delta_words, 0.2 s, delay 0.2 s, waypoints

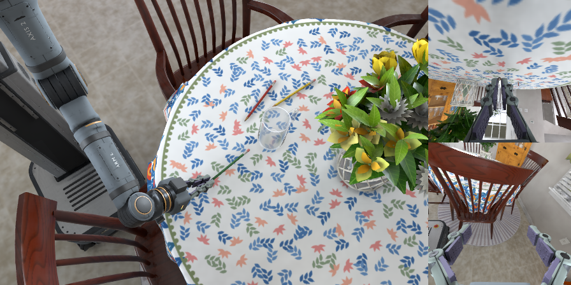R -540 734 -225, 85 48 21, 37 -26 -89, 106. L -49 938 266, 65 62 45, -64 12 76, 6. Camera 997, -3 93 38, 100 3 0

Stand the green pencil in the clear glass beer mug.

R right 1 tipaway 0 L right 31 up 78 away 38 tipnear 28 ccw 28 tipright 19 close 6
